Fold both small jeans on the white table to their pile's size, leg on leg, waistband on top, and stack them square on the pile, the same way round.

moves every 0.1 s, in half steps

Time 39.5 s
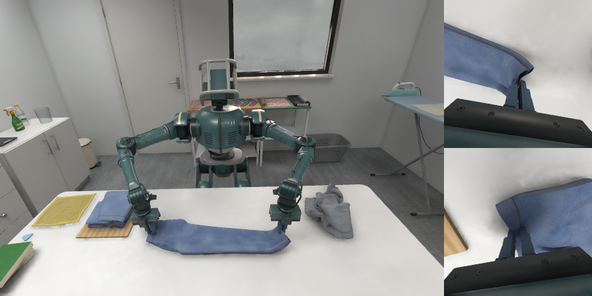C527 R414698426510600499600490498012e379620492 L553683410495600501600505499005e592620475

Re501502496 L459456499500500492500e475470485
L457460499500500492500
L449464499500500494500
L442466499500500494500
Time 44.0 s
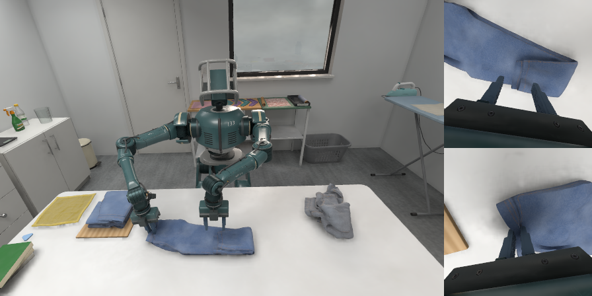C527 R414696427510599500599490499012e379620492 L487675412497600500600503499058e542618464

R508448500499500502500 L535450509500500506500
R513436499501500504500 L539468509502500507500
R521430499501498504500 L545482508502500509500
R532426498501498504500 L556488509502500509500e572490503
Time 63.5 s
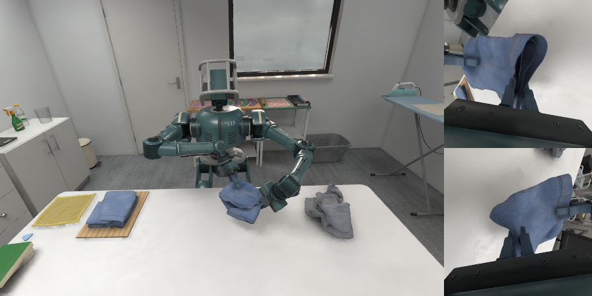C527 R514667462538581456552442437010e421610468 L535668434464581546552559437014e592625475

B501494493
B502490489
B503486486
R497500503 B504483482
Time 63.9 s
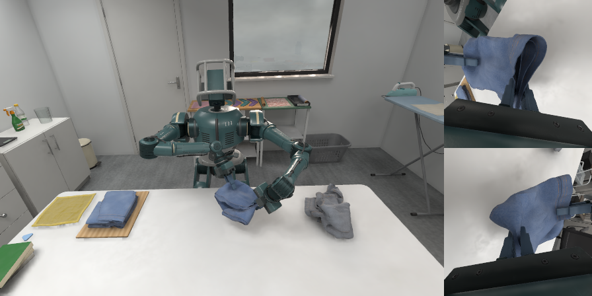C527 R507667460536581455550442436010e415610469 L528668432465581547550559436014e586625472

B504480478
B505476475
B505473472
B506471469
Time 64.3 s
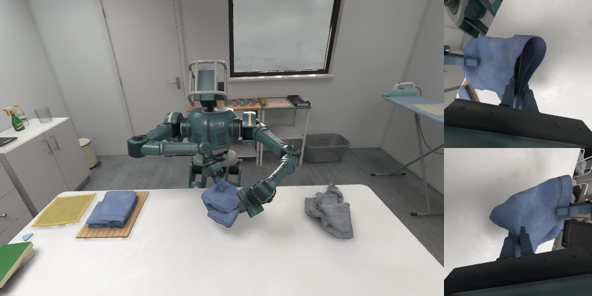C527 R491667458533581452545442432010e399610473 L510668429468581549545559433014e570625464

B506468465
B506466463
B507464461
B507463460
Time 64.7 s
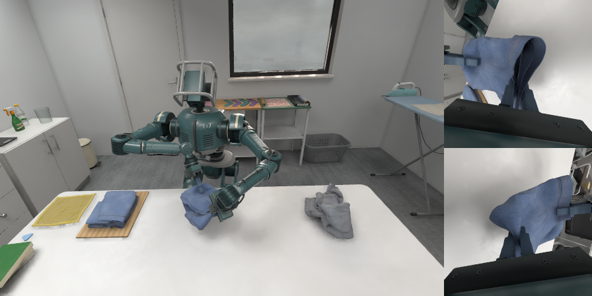C527 R467667457528581449538442428010e377610482 L482668426474581552538559428014e546625454

B507461458
B507460457
B508459456
B508459456
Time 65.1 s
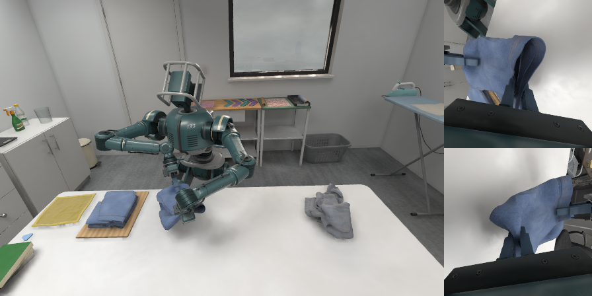C527 R438667459521581446528442424010e352610495 L450668426480581555529559424014e516625446

B508459457
B507460457
B507460457
B507461458
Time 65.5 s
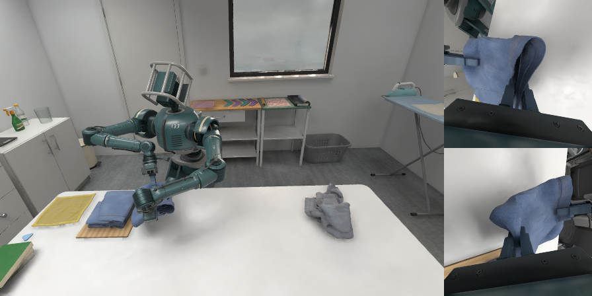C527 R410667464514581444519442421010e329611511 L417668430488581557519559421014e486625442

B508462459
B507464461
B507467464
B506469467
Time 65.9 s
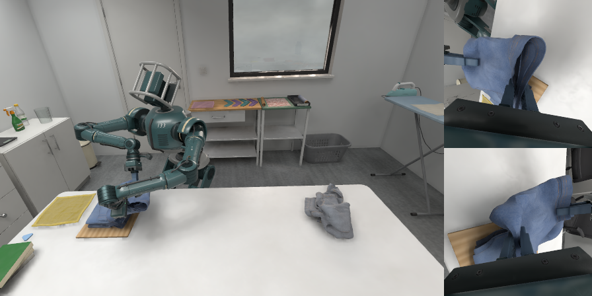C527 R384667472508581442509442419010e309611527 L388668437494581558510559420014e457625441

B506471469
B505474472
B504477475
B504480478
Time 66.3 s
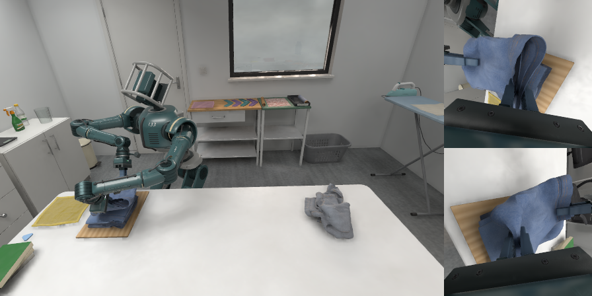C527 R367667480503581442503442419010e297610541 L367668445499581559503559419014e437625443

B504483482
B503487486
B502491490
B501494494
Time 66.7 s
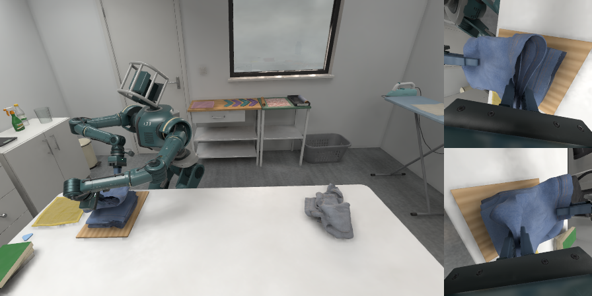C527 R358667484501581442499442419010e290611549 L356668449502581559500559419014e426625444

hold
hold
hold
hold
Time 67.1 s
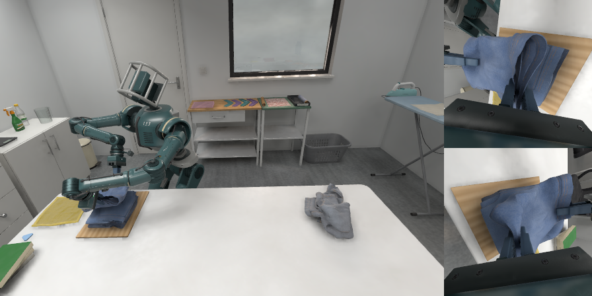C527 R357667485500581442499442419010e290610549 L356668450502581559499559419014e425625445

hold
R500500500500500500500 L500500500500500500500
hold
R499500502500500500504
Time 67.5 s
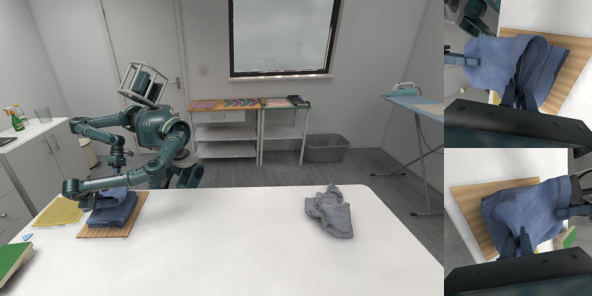C527 R357667484500581442499442419010e290611549 L355668450502581559500559419014e425626445

hold
hold
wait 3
R502510499 L506508493
R505522495502502501500 L509518490498500501500
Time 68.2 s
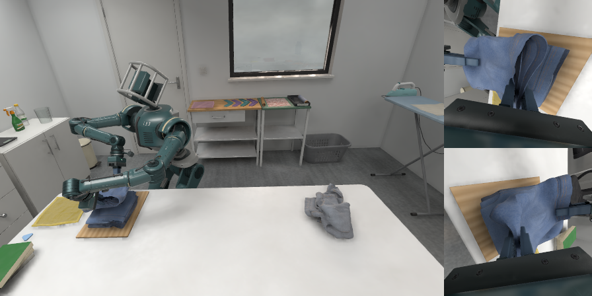C527 R357668484500581442499442419010e290611549 L356669450502581559500559419014e425626445

R505528495 L511524491
R505528497 L508522492
R503526497 L508520492498500501500
R503524497502502501500 L506520493
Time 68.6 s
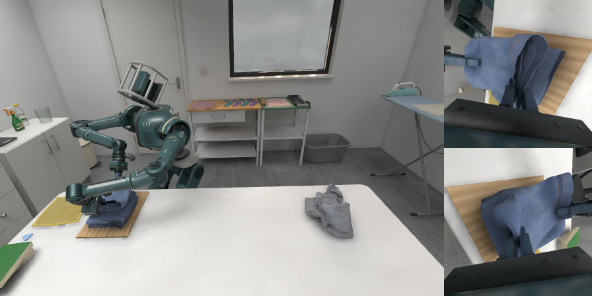C527 R358674483500582442499442418010e291615547 L357674449501581558500558419014e427628445

R502524499 L505520495498502501500
R502524501 L503520497
R502522501 L503518497
R502522501 L503518497
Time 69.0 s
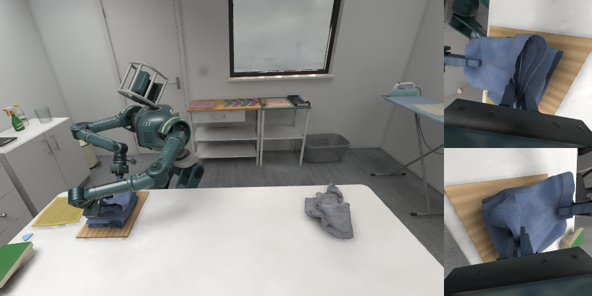C527 R358678483499582442499442418010e292618546 L358678448501582558499558418014e427630445

R502522501 L502518499
R501522502 L502518501
R501520502 L502516501
R500518500 L502516501
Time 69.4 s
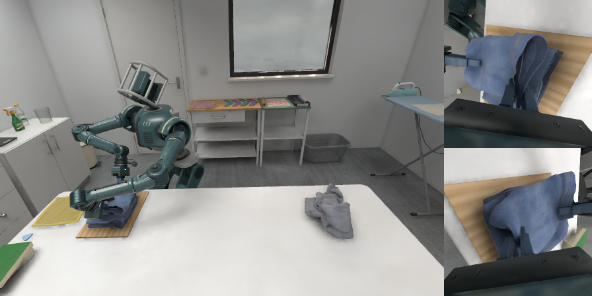C527 R359682483499582442499442418010e292620545 L358681449501582558499558418014e428631445

R500512500
hold
L500502500
hold
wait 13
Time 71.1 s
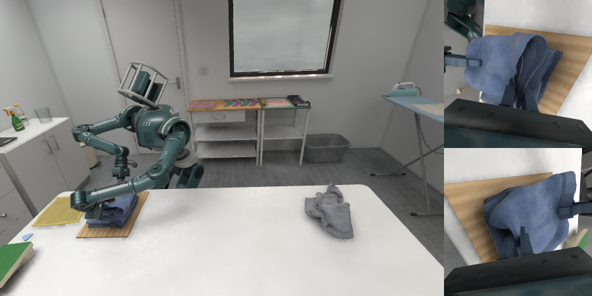C527 R359683483499582442499442418010e292621545 L358682449501582558499558418014e428632445

hold
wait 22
R499498498500500500510 L499496502500500500510
R500494494500500500508 L500492506500500500508
R500492492 L500492508
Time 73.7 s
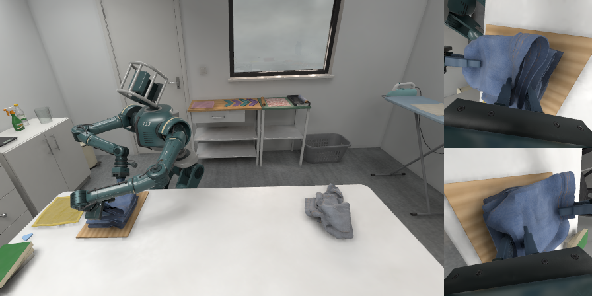C527 R359683482499582443499442418018e293621545 L358682449501582558499558418022e428632445

R500492492500502500509 L500494506500500500509
R499492496 L499494502
R499492502500500500518 L501494498500500500518
R500494508 L500494492
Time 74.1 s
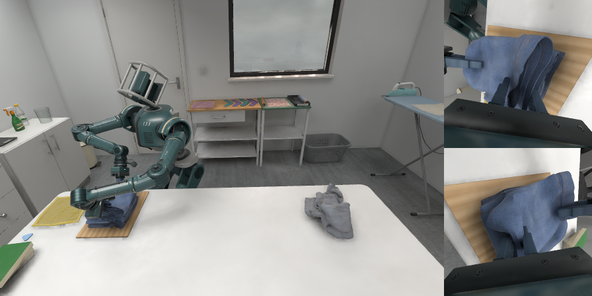C527 R359681482499582443499443418018e293620545 L358680449501582557499557418040e428631445

R501494513500500500526 L499494487500500500508
R500494515 L498494483
R500492515500500500522 L499494481500502500508
R500494516 L499494481
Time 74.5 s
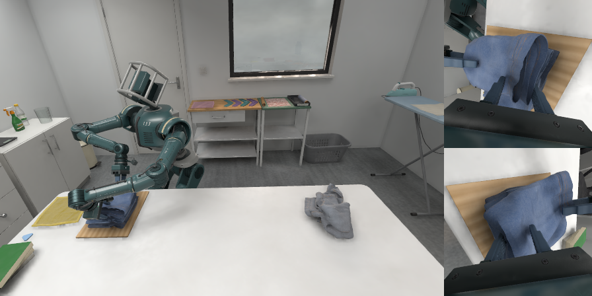C527 R359680485499582443499443418052e292619546 L358679446501582558499558418056e427631445

R501496519500500500510 L499496481500500500506
R501498521 L499498479
R500500523 L502500478
R501500521 L499500479
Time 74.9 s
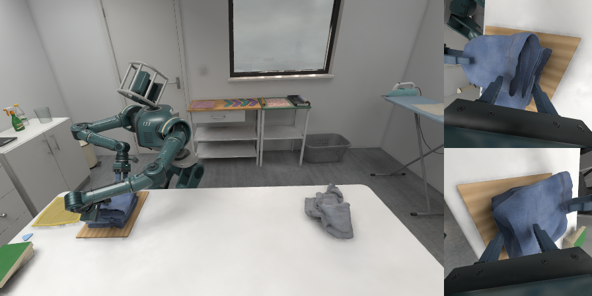C527 R359679489499582443499443418062e291619548 L358679442501582558499558418062e424630445

R501498519 L498498483
R500490515e495488505 L500490485
R499480512e497480505 L502482486e498492501
R499472510 L501472490e495480497
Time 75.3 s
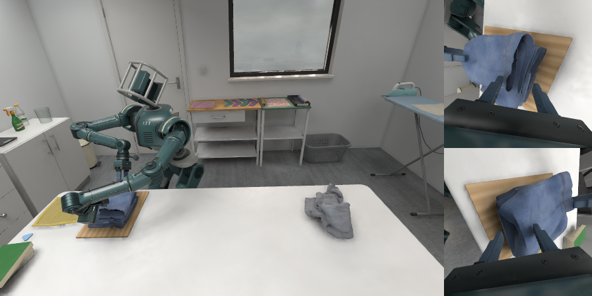C527 R359677492499582443499443418062e290617549 L358676439501582558499558418062e422629446

R500468508 L500468494
R501460504 L499458496
R499456502 L501454498
R500448500 L500448500
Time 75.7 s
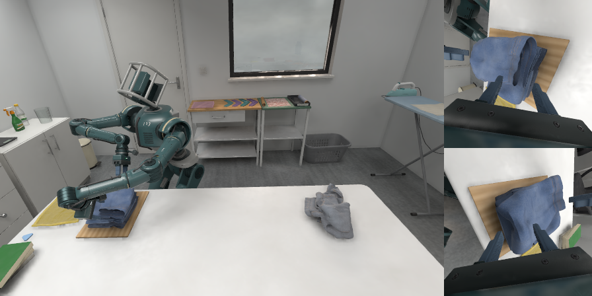C527 R359669493499582443499443418062e289612550 L358669438501582557499557418062e422624445

R500442500 L500442500
R500436500 L500436500
R500436500e499458510 L500434500
R500458500e502466507 L499458502
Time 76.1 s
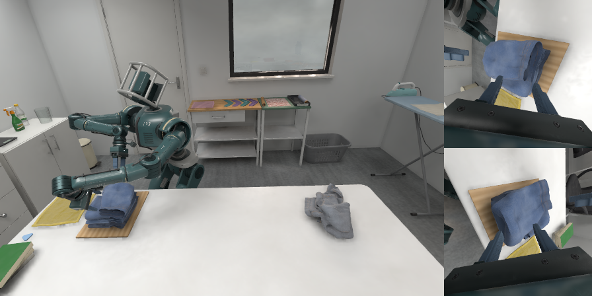C527 R359656493499582443498443418062e289604552 L358656438501582557499557418062e422619445

Re499484504 L499484502
L500500500500500500500
hold
R501500498500496500497 L500500500500498500500
